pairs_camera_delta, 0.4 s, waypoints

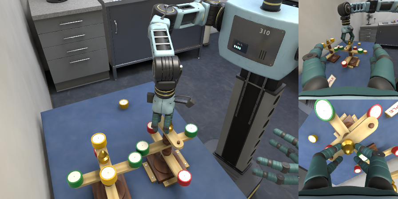R 45 83 792, 0 77 64, -24 62 -74, 26, tips 19 -21 131, 19 21 131, -19 22 131, -19 -22 131. L 294 128 583, -78 -35 53, 63 -40 67, 112, tips 19 66 131, 19 -66 131, -19 -66 131, -19 66 131. Base. Camera 808, -1 -76 -65

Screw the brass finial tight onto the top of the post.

R: position x=+4 y=-4 z=+6 rotation rx=+0.1 ry=+19.1 rz=+16.2 grip=-10 thumb thumb_x=+0 thumb_y=+7 thumb_z=-2 index index_x=+0 index_y=-10 index_z=-3 middle middle_x=+0 middle_y=-9 middle_z=-2 ring ring_x=+0 ring_y=+10 ring_z=-2 | L: position x=+0 y=+0 z=+0 rotation rx=-0.1 ry=+0.0 rz=+0.0 | base forward=+0 left=+0 turn_left=+0.0
